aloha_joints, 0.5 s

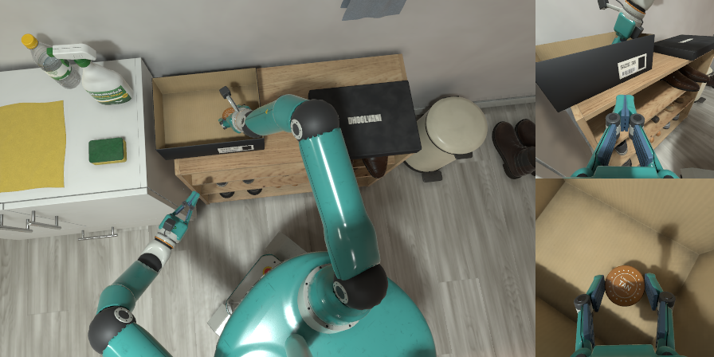R joints 26 56 95 -152 14 -50, 605 -392 53, 54 -11 -83, -21 -98 0, 57. L joints 1 88 81 93 59 2, 522 -122 66, 16 -97 -17, -98 -14 -12, 0. Torso joints 528. Camera 236 -109 1211, 13 -17 -98, -78 -62 0
[0.020, 1.533, 1.419, 1.626, 1.035, 0.027, 0.00, 0.457, 0.975, 1.658, -2.653, 0.245, -0.876, 0.60, 0.528]

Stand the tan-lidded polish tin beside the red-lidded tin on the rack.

[0.021, 1.531, 1.422, 1.627, 1.036, 0.024, 0.00, 0.447, 0.899, 1.730, -2.628, 0.245, -0.888, 0.50, 0.528]
